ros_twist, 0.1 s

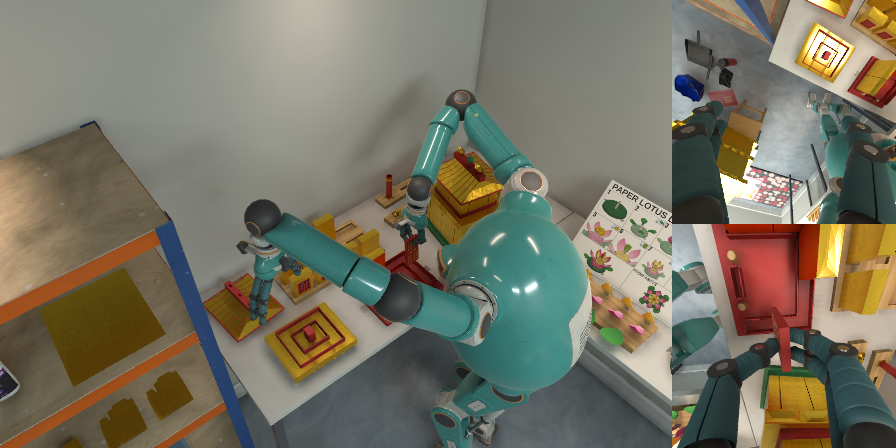R 336 -115 932, 8 -4 -100, 93 -36 9, 6, tips 0 -12 145, 12 10 146, -12 11 146. L 389 468 1275, 0 0 -100, 0 -100 0, 126, tips 0 75 145, 12 -74 147, -12 -74 147. Base. Camera -178 1034 2268, 40 -58 -71, -85 -53 -5

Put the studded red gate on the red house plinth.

right_twist: {linear: {x: -0.104, y: 0.195, z: -0.052}, angular: {x: 0.01, y: 0.06, z: -0.04}}
right_gripper: {position: 0.000}
right_thumb: {thumb_x: 0.000, thumb_y: 0.000, thumb_z: 0.000}
right_index: {index_x: 0.000, index_y: 0.000, index_z: 0.000}
right_middle: {middle_x: 0.000, middle_y: 0.000, middle_z: 0.000}
left_twist: {linear: {x: 0.000, y: 0.000, z: 0.000}, angular: {x: 0.00, y: 0.00, z: 0.00}}
left_gripper: {position: 0.126}
left_thumb: {thumb_x: 0.000, thumb_y: 0.000, thumb_z: 0.000}
left_index: {index_x: 0.000, index_y: 0.000, index_z: 0.000}
left_middle: {middle_x: 0.000, middle_y: 0.000, middle_z: 0.000}
cmd_vel: {linear: {x: 0.000, y: 0.000}, angular: {z: 0.00}}
